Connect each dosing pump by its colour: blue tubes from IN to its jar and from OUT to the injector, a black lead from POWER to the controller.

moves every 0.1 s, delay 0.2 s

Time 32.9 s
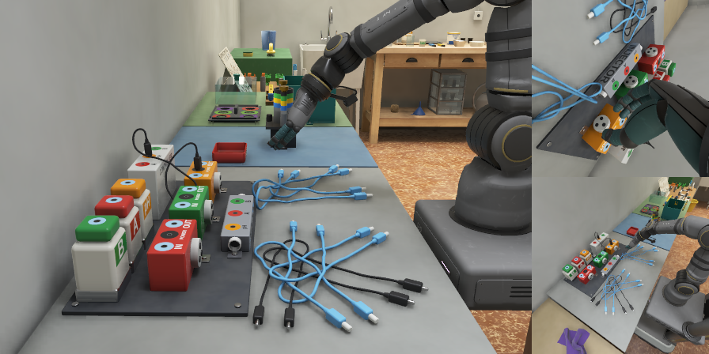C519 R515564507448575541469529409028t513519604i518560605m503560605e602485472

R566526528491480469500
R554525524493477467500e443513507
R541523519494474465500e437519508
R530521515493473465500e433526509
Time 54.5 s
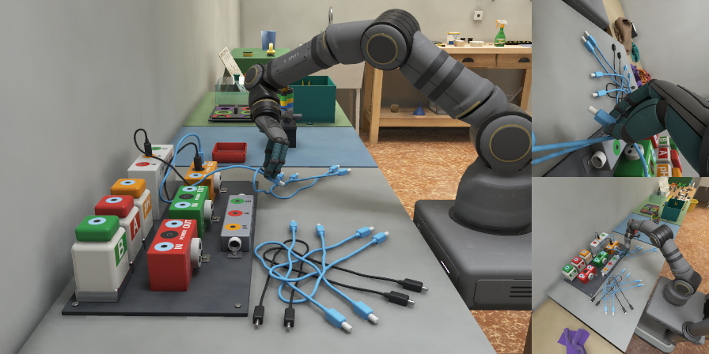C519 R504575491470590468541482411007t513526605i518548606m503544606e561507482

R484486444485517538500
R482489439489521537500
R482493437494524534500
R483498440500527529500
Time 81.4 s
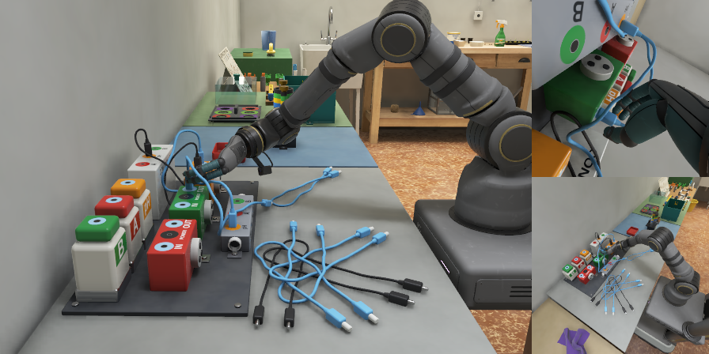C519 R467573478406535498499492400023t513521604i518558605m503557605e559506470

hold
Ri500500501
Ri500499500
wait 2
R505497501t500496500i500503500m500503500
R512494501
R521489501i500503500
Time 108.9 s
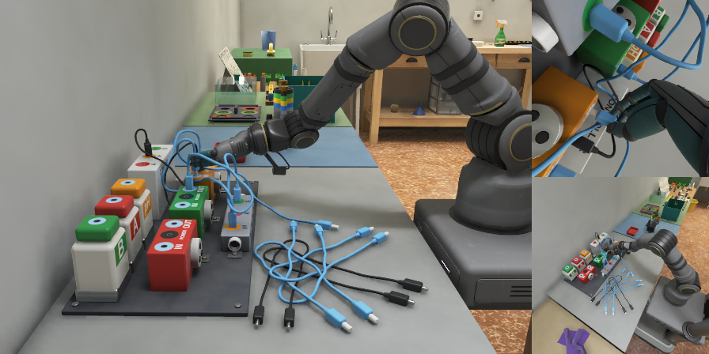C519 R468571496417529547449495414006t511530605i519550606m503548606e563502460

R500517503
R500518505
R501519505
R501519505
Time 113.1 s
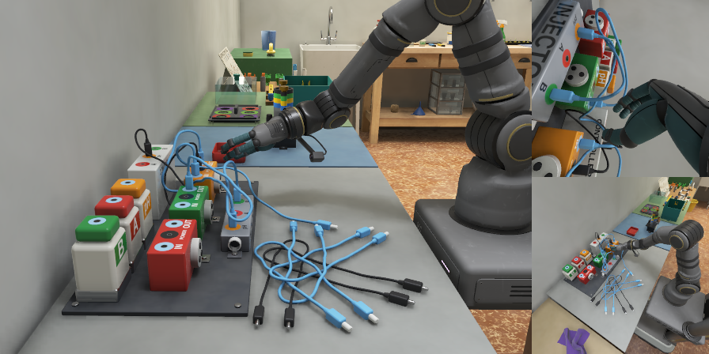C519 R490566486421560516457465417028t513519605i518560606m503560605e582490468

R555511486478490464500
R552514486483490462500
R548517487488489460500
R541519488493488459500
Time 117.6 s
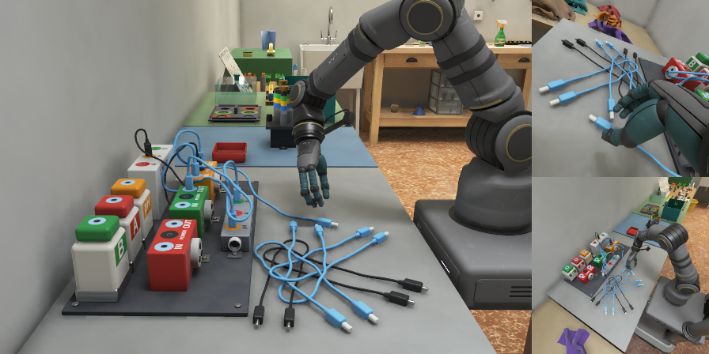C519 R529585479532593484454500411029t513519605i518560606m503560605e569497466

R496509496
R494519493500499499500
R494525493
R496524496
R498519499
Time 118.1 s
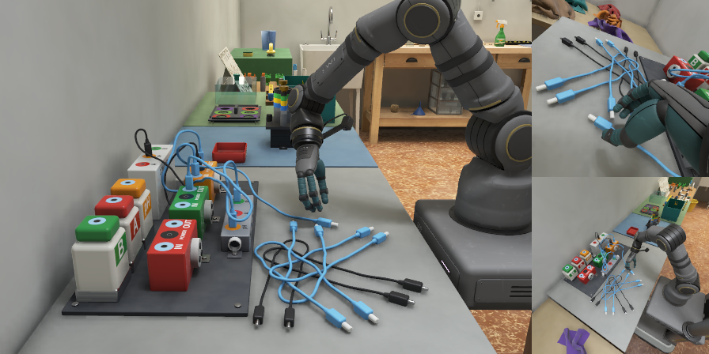C519 R528589477532593484455500411029t513519605i518560606m503560605e566499465

R499514500
R500509500
hold
Ri500502500
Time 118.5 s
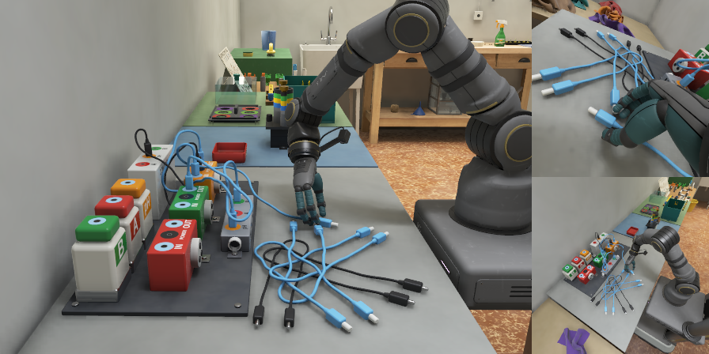C519 R528594477533593484455500411028t513519605i518558605m503560605e563502466

hold
hold
hold
Rt500504500i500498500m500498501
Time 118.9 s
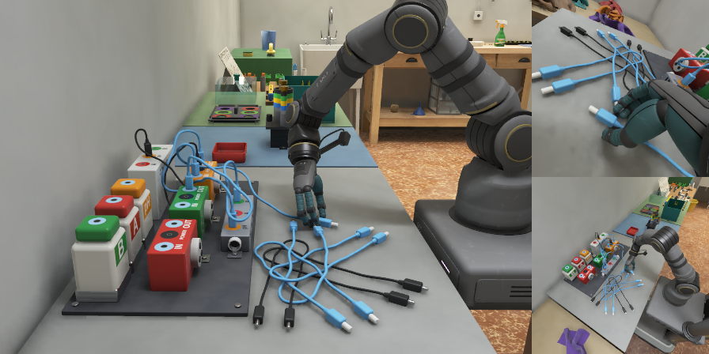C519 R528594476532593484455500411028t513519605i518560605m503560605e563502466

Rt500506500i500496500m500496501
hold
R500501501t500505500i500496500m500495500
Rt500504500i500496500m500495500
Rt500504500i500496500m500495500
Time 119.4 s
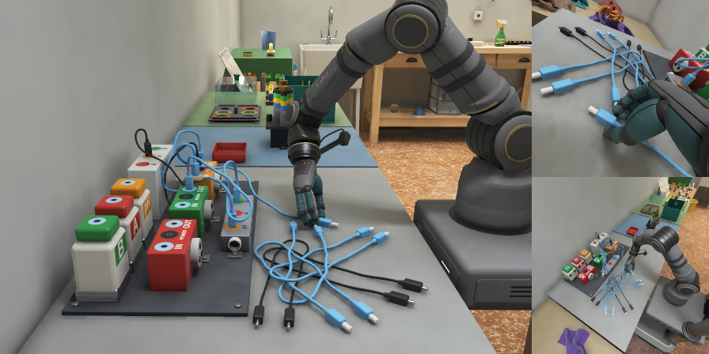C519 R528594476532593484455500411020t513524605i518556605m503557605e563502466

Rt500505500i500496500m500496500
Rt500505500i500496500m500496500
Rt499500500i500501500m500496500
Rt500499500m500496501
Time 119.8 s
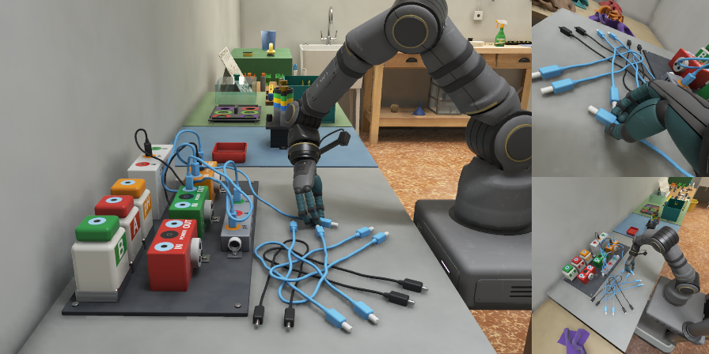C519 R528594476532593484455500411011t513528605i518552605m504552605e563502466

Rm500496501
Rt500505498i500497499m500501500
Rt501512497i500494499m500500499
Rt501516495i500490497m500498498
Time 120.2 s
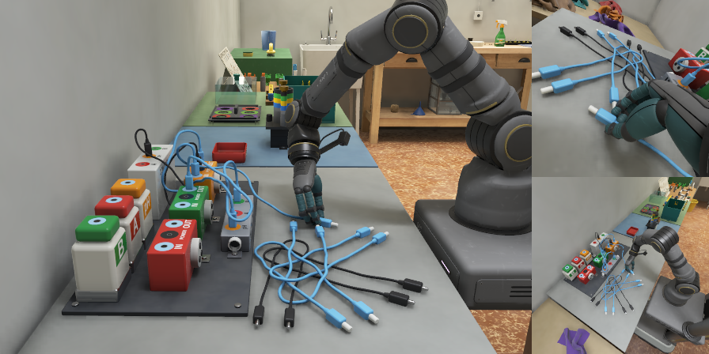C519 R528594476532593484455500411011t513527605i518553605m504548605e563502466

R500499500t501516495i499490497
R500490500
R500477500
R498459500t501510497i500493498m500498499
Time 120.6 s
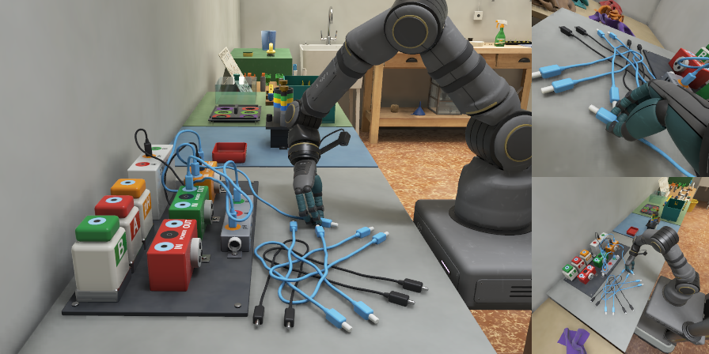C519 R528594477532593484455500411007t513530604i518552605m504549605e563502466

R497444500500500501500
R493432499502500502500m500497499
R489424496504501505500
R482421494508502511500t501512496i499492498
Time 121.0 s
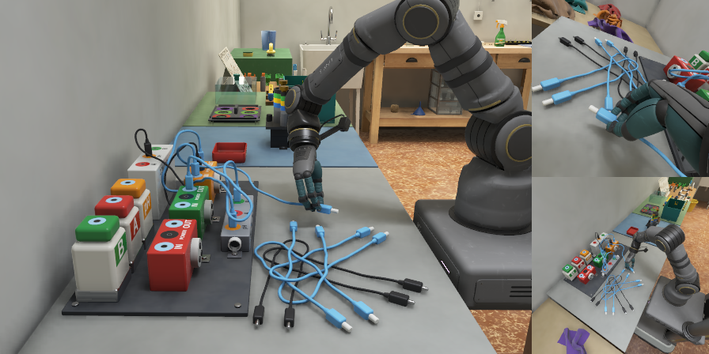C519 R527582476532593484455500411008t513530604i518552605m504549605e571495465

R474422491513504518500t501514495i499491497m500496498
R464428487516505523500t502515494i499489496m500495498
R454435484518505526500
R443446481519506527500
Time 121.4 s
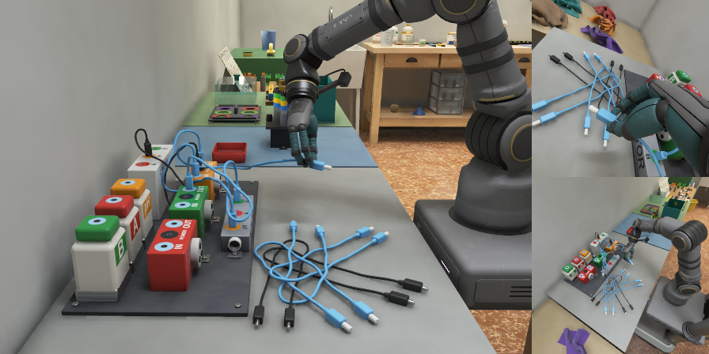C519 R521559475520598493453503412007t512530604i517552605m503549605e587488466

R435456478519506527500
R429467476519506527500
R425477475519505527500
R422487474519505527500
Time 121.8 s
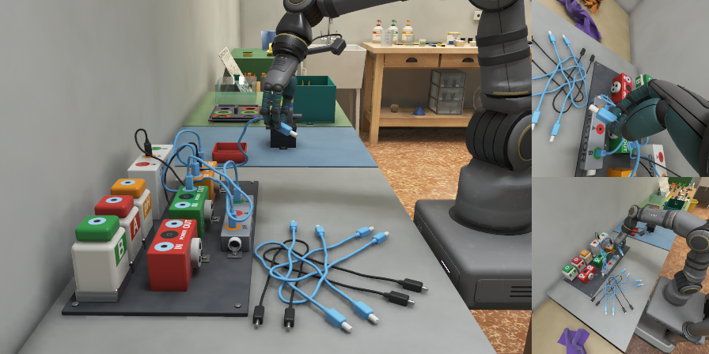C519 R503542470493599513446507416007t512530604i517552605m503549605e592487465

R420495474519505527500
R420504474520505528500
R421511474521505529500
R425520475522505531500e466527459
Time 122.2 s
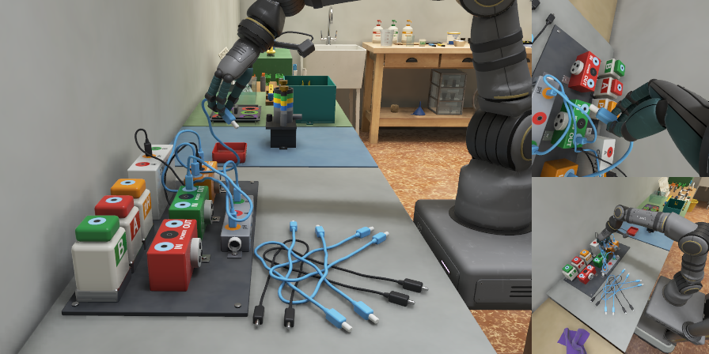C519 R478537462468589533439508421007t513530604i517552605m503549605e583490457

R431526478523506532500
R443531482524506532500
R457534487523506531500
R471535491519505525500
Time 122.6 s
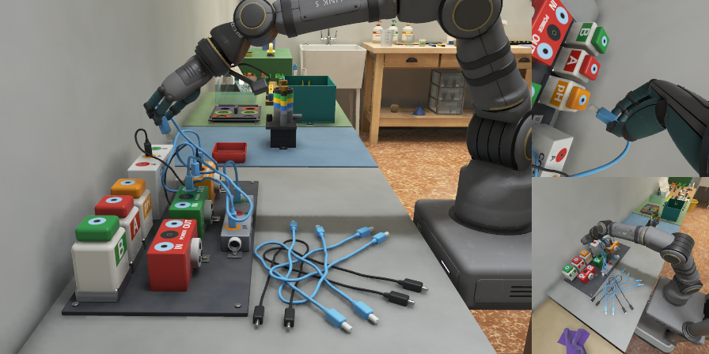C519 R455542455446565553433504426007t513530604i517552605m503549605e573499445

R483534495514503518500
R491525498508502510500
R496515500504501505500t501513496i500491498m500497499
Rt501512497i500492498
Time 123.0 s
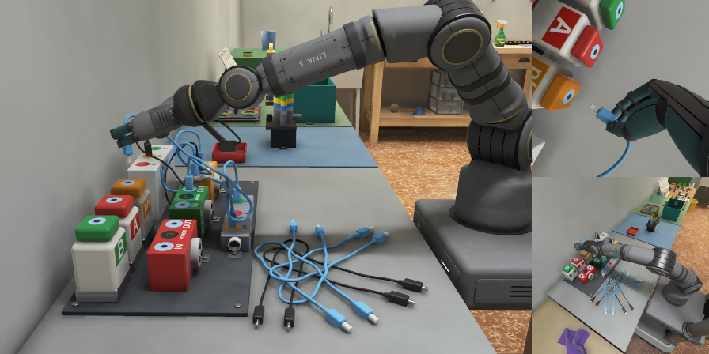C519 R445551452435538566429500430007t513530604i517552605m503549605e567507438

Rt501511497i500492498
hold
Rt501512496i500491497
hold
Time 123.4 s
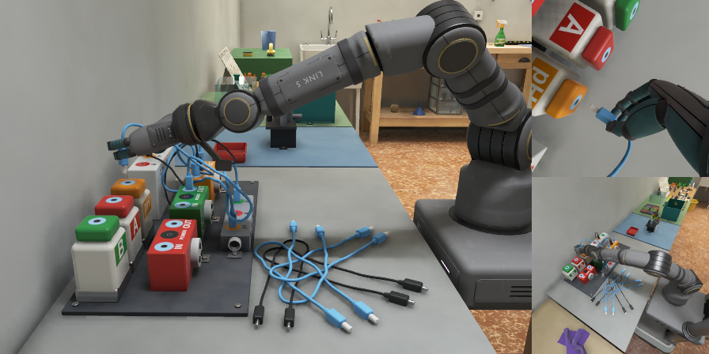C519 R444553452435534567428500431008t513530605i517553606m503549605e567508438

hold
R501505502503500499500
R502509502505500497500
R502512502
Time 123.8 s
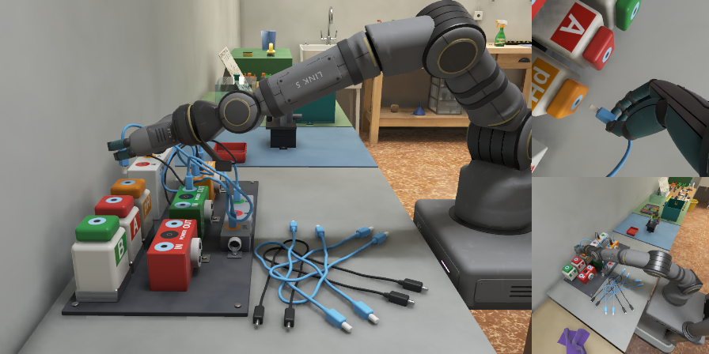C519 R444553452435534568428500431007t513530605i518552606m503549605e567508438

R501511501
R500510501
R500511501
R500512501
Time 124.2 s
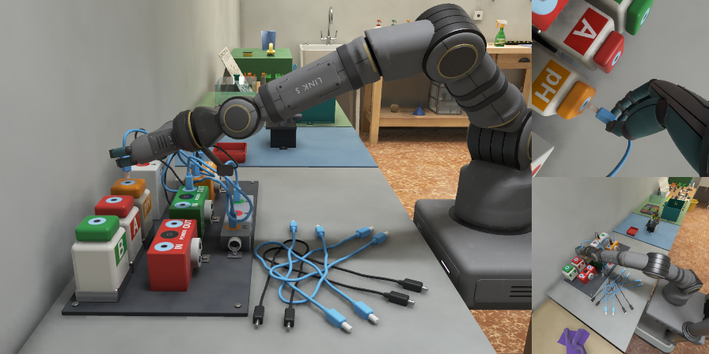C519 R445557453436533569428505431007t513530605i518552606m503549605e566509436

R501513501
R501515503
R502518503t502513495i499490497m501496498
R501519505t502515495m501495498
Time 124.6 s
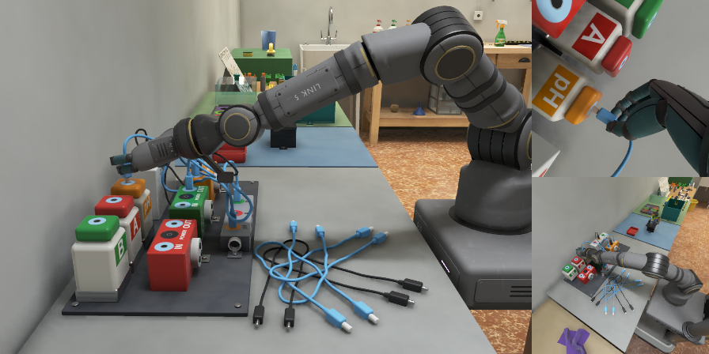C519 R445559453435532569428504431007t512531605i518552606m503549605e565510437

R502521504t502516494i500488496e496505500
R502520504
R502515502
R501507501
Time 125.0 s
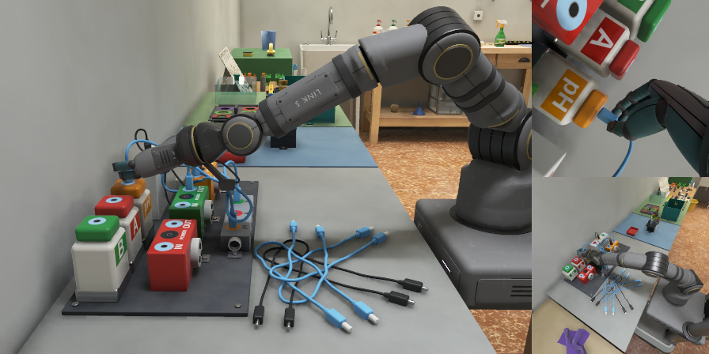C519 R445562453435531569428503430007t511531604i517553606m503549605e564510437

R499499500
R498497500
R498496500
R499496500
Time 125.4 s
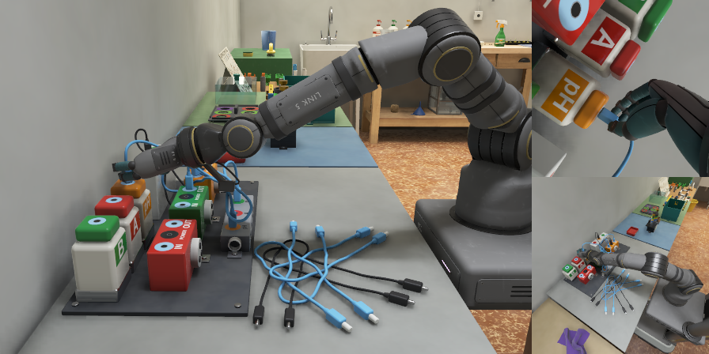C519 R445562453435532569428504431007t511532604i518553606m503550605e565510437

hold
Rt501513495i499490496
Rt501512496i499491497m500496499
Rt501514495i499490496m500496498
